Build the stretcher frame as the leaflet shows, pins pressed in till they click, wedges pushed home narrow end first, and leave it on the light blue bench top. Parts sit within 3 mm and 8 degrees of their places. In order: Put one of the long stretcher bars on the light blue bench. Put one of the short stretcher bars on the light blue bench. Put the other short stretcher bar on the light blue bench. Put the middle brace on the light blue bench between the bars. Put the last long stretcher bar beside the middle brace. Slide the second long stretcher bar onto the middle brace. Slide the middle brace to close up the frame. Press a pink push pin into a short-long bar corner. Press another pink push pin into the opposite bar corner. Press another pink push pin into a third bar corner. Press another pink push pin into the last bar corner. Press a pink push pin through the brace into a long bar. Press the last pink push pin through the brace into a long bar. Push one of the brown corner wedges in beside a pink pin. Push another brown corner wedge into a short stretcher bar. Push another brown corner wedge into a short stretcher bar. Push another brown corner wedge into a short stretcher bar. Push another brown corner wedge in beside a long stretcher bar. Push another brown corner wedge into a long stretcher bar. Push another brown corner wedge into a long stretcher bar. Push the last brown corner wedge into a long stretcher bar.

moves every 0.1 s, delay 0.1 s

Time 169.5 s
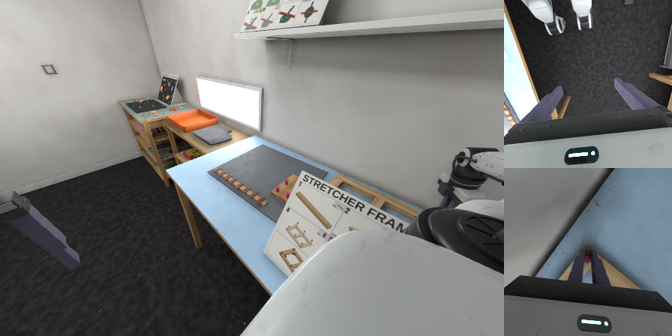C535 R674630350520598495470501405016e618544295 L416570270500600500429500429128e390517202 E455535

R501510499
hold
hold
R501505499
R501503499
R501501499
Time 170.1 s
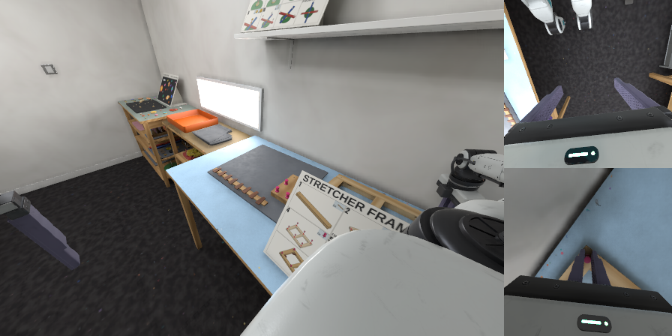C535 R674631350520598495470501405016e617545296 L416570270500600500429500429128e390517202 E455535

R501499499499500500510
hold
hold
hold
hold
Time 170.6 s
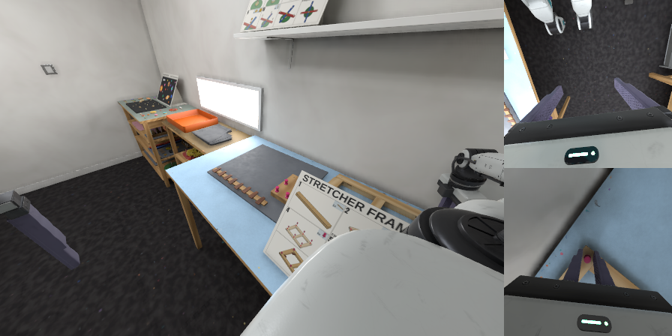C535 R674631349520598494470500405026e617544296 L416570270500600500429500429128e389517201 E455535

R500499500
R500496500e501502498
R500488500
R499481500
R497476498500498500500
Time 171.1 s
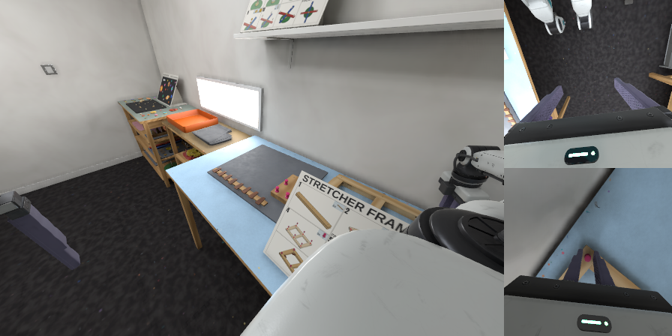C535 R674629350520598494470500405026e617544295 L416570270500600500429500429128e389517201 E455535

R491475498499496501506
R478480496497490502500
R464488493495482504500
R452494490494477505500
R444498489493474506500e504491477
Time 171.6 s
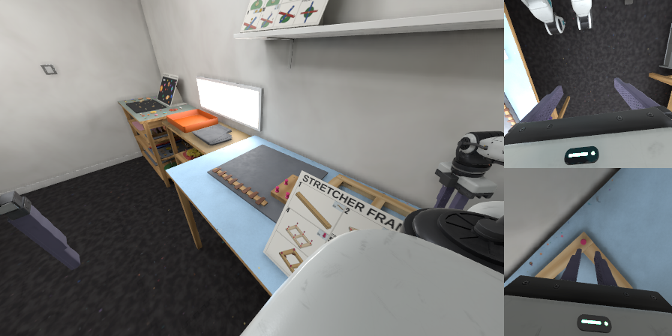C535 R662617347518598493490494401032e620535286 L416570270500600500429500429128e389517201 E455535

R441500489493472507500
R441501489494471508500
R441500488494472508500
R441500488494472508500e501499492
R441500489494472509500e501503495
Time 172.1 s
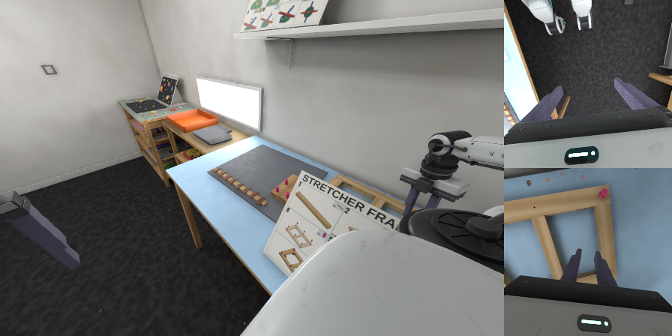C535 R631617341512599489542485411032e621529276 L416570270500600500429500429128e389517201 E455535

R441501489495471509500
R441500489495471509500
R442500489495473509500e500503506
R450500490496476508500e500505507
R460500493498481507500e500504506
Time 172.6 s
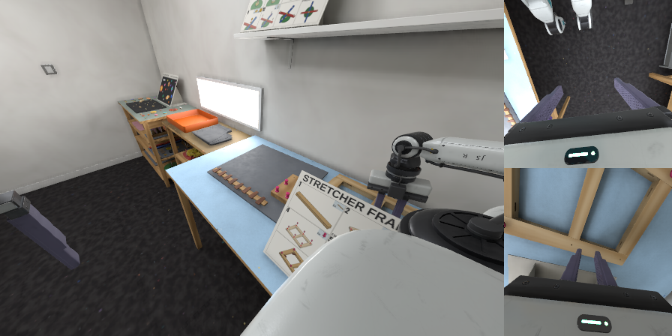C535 R600616334504599485583488446032e621529276 L416570270500600500429500429128e389517201 E455535

R475500495499488505500e500504504
R487500498499495503500e500502503
R495501500499498501500
hold
R501500500
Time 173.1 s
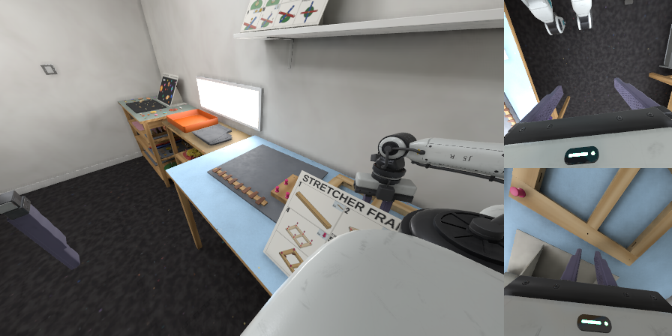C535 R590616333502599483592492461032e621531279 L416570270500600500429500429128e389517201 E455535

hold
hold
hold
B503500500
B510500499
B521500497
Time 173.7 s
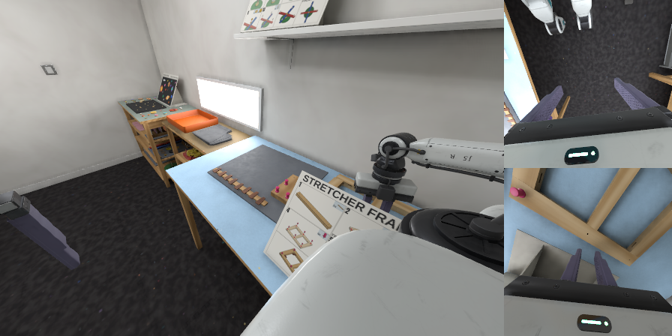C535 R590616333502599483591492460032e621531279 L416570270500600500429500429128e389517202 E455535

B533500495
B543500494
B551500493
B558499492
B563499491
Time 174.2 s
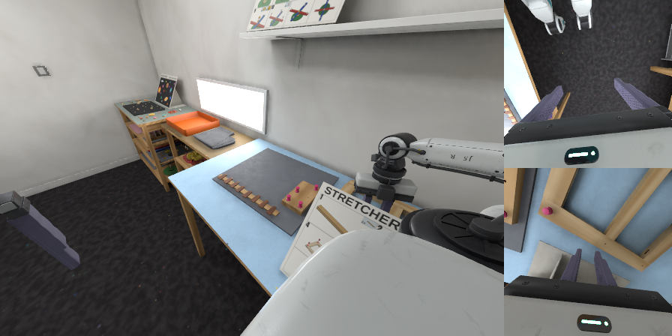C535 R590616333502599483591492460032e623531277 L416570270500600500429500429128e391517199 E455535

B565499490
B565500490
B563500491
B560500492
B555499492
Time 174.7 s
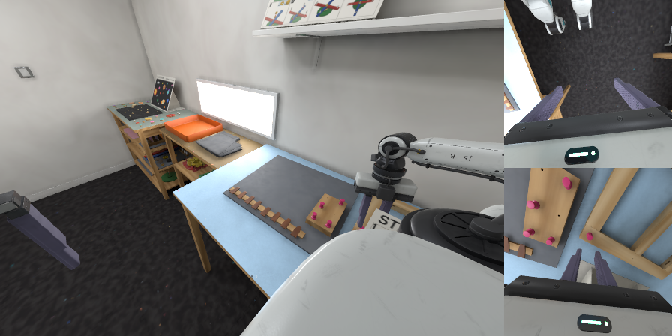C535 R590616333502599483591492460032e623531277 L416570270500600500429500429128e392517199 E455535

B548499493
B539500495
B529500496
B518500497
hold
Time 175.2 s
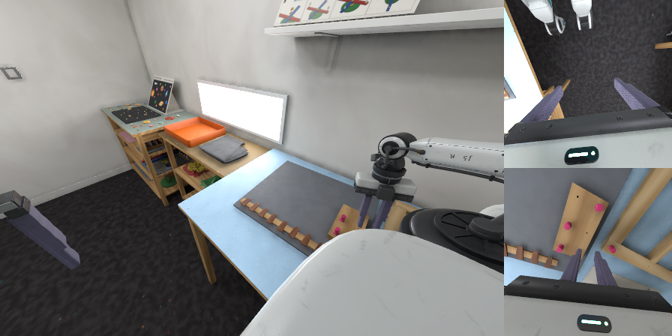C535 R590616333502599483591491460032e622530278 L416570270500600500429500429128e390517200 E455535

hold
hold
hold
hold
hold
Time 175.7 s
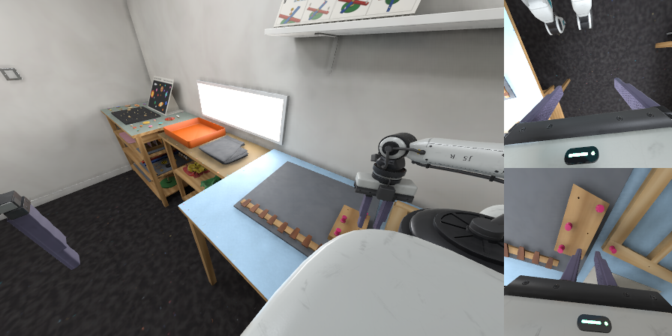C535 R590616333502599483591492460032e621531279 L416570270500600500429500429128e389517201 E455535

hold
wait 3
R498500498500499501500
R495500495499497502500
R487499488498491504500
R481500483498487506500
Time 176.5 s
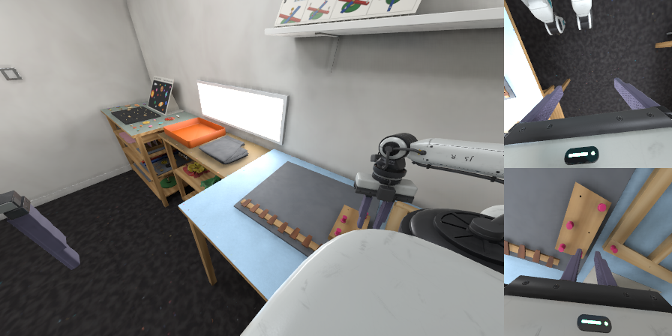C535 R589616332501598483592493462032e621531278 L416570270500600500429500429128e389517201 E455535

R483502484498489506500
R488504489499492504500
R493504494499496503500
hold
R500501500500500500500
